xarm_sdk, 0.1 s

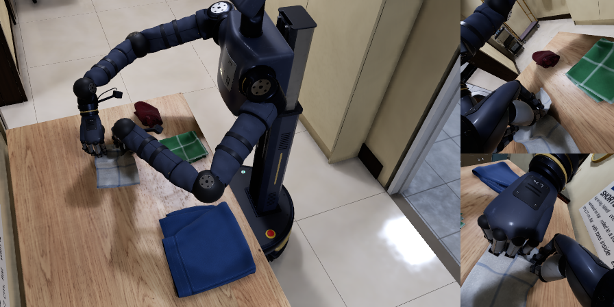R 579 66 882, -5 2 -100, 9 100 2, 0, tips 15 36 125, 22 50 126, 5 52 127, -12 48 121, -28 49 109. L 486 73 883, 6 -2 -100, 9 100 -2, 0, tips 18 -39 125, 21 -52 126, 5 -48 126, -12 -47 122, -28 -49 109. Base. Camera 552 1165 2046, -25 -62 -74, -95 31 6
right.set_servo_cartesian([579.5, 65.5, 882.3, 178.9, -2.9, 175.1])
right.set_gripper_position(0)
right.move_thumb(15.1, 36.3, 124.7)
right.move_index(22.3, 49.9, 125.5)
right.move_middle(4.9, 52.2, 126.7)
right.move_ring(-12.4, 47.5, 121.5)
right.move_little(-27.9, 48.8, 109.3)
left.set_servo_cartesian([486.1, 73.2, 882.8, -179.1, 3.3, 175.0])
left.set_gripper_position(0)
left.move_thumb(18.4, -39.3, 125.1)
left.move_index(21.5, -52.1, 126.1)
left.move_middle(5.0, -48.0, 125.8)
left.move_ring(-12.3, -46.7, 121.9)
left.move_little(-27.7, -49.0, 109.3)
base.move(0.0, 0.0, 0.0)

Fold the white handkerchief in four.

right.set_servo_cartesian([579.6, 65.6, 885.6, 178.9, -2.9, 175.1])
right.move_thumb(18.9, 70.4, 108.5)
right.move_index(18.3, 30.0, 116.5)
right.move_middle(5.0, 39.3, 119.9)
right.move_ring(-12.4, 47.2, 121.3)
right.move_little(-27.7, 49.6, 109.3)
left.set_servo_cartesian([486.2, 73.3, 886.2, -179.1, 3.3, 174.9])
left.move_thumb(19.5, -74.3, 106.9)
left.move_index(18.8, -31.8, 116.9)
left.move_middle(4.9, -37.7, 120.4)
left.move_ring(-12.4, -47.3, 121.7)
left.move_little(-27.6, -49.0, 109.3)
